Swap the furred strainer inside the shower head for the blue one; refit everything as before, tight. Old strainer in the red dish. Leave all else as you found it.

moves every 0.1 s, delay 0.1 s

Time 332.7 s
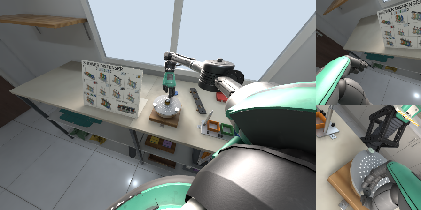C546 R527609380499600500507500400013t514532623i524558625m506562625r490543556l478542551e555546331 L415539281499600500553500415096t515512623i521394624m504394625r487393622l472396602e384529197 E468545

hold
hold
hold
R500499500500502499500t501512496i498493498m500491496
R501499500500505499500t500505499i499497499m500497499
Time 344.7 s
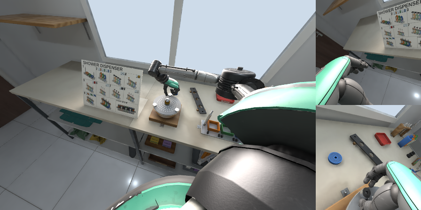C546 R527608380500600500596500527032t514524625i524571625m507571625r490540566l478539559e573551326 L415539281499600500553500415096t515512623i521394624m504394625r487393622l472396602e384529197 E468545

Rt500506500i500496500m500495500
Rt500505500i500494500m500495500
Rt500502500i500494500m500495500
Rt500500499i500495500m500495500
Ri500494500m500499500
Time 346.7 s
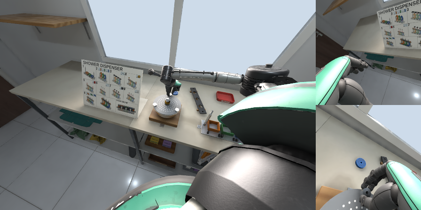C546 R527608380500600500544500590013t516531624i524556626m506561625r491541558l479540553e589545320 L415539280499600500553500415096t515512623i521394624m504394625r487393622l472396602e384529197 E468545

R501500497500444500500t500519494i498490496m500491496r499501499l500501499
R502500498500447501500t499518494l500501499
R502500498500450501500r500502499
R503500499500455501500
R503500500500459500500
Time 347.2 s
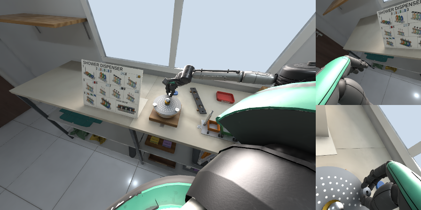C546 R527608379500600500454500589012t516532624i524557625m506562625r490542556l478542551e604538309 L415539280499600500553500415096t515512623i521394624m504394625r487393622l472396602e384529197 E468545

R503500500500461500500
R503500501500462500500
R503501501499461500500
R503501501499458500500
R503501502499454500500e478509519
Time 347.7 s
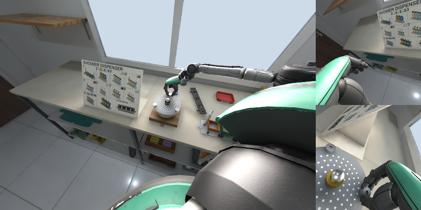C546 R527608379500600500408500539012t516532624i524557625m507562625r490543556l478542551e604538310 L415539280499600500553500415096t515512623i521394624m504394625r487393622l472396602e384529197 E468545

R503501502499449500500
R503501502499445499500
R502501502499443499500
R502501502499442499500
R502501503499442499500e437505526
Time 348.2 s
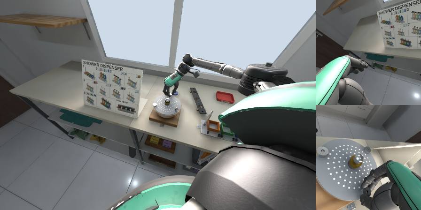C546 R527608379500600501413500451012t516532624i524557626m507562625r490543556l478542551e588545322 L415539281499600500553500415096t515512623i521394624m504394625r487393622l472396602e384529197 E468545

R501500503499442499500
R501500502499442498500
R501500502499442498500
R500500502499442498500
R500499502500450498500
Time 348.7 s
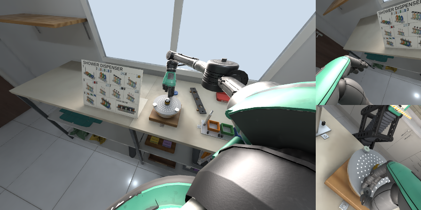C546 R527608379499600500495500400012t515533624i524557626m507562625r490543556l478542551e559545331 L415539280499600500553500415096t515512623i521394624m504394625r487393622l472396602e384529197 E468545

R500499501500471499500
R500500501500490499500
hold
R499499501500500499500
hold
